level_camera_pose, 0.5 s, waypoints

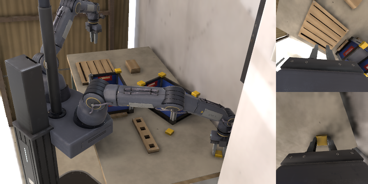R 452 1092 1157, 0 100 0, 99 0 -15, 35. L -254 863 1940, 0 100 0, 73 0 -68, 26. Base. Camera 1086, 2 54 84, 100 -4 0
R613773539500600500599500485035 L436716735500600500573500432026 B500500500

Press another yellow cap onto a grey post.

R612769540499600500599501486026
